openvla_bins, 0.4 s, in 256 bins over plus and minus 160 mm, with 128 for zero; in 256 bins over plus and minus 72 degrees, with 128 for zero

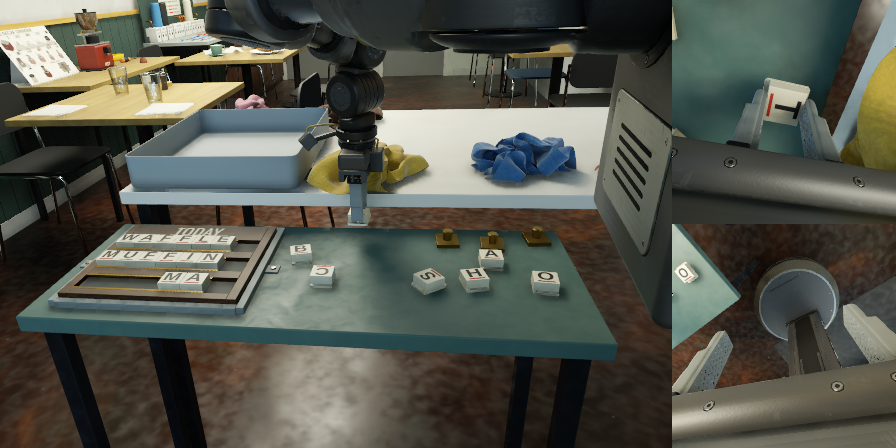R 498 -140 498, 5 91 42, 87 17 -46, 110. L 42 -26 932, 5 90 43, 20 -43 88, 33. Base. Camera 437, -5 -91 -42

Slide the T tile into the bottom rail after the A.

128 128 128 128 128 128 255 67 149 87 132 126 126 0 128 128 128
